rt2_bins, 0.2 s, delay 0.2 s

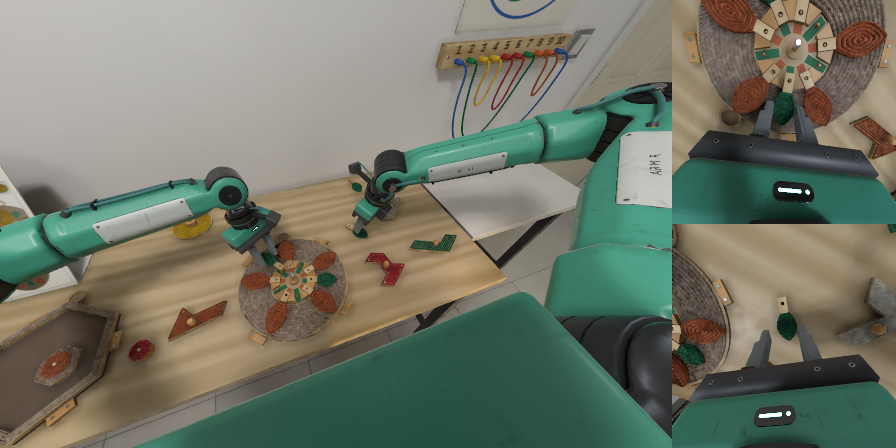R 511 -240 853, 20 15 -97, 54 -84 -1, 40. L 491 37 850, -19 -14 -97, -59 81 0, 31. Base. Camera 129 -27 1343, 62 -22 -75, -33 -94 0

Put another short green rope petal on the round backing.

0 128 128 128 128 128 128 163 128 128 128 128 128 128 190 128 128 128
